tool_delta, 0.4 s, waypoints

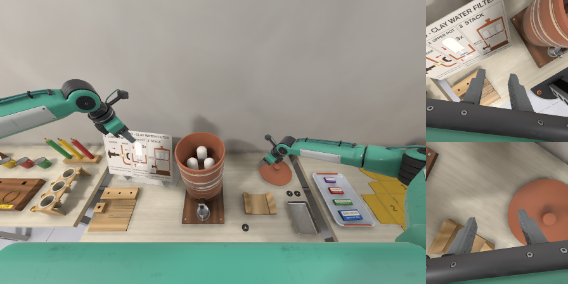R 308 702 476, -17 96 23, 75 -3 66, 64. L -336 410 395, 12 97 20, 72 5 -69, 36. Base. Head 0 48. Camera 907, 0 75 67, 100 0 0

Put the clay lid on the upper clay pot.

R429630567492510532500 L500500500 B500500500
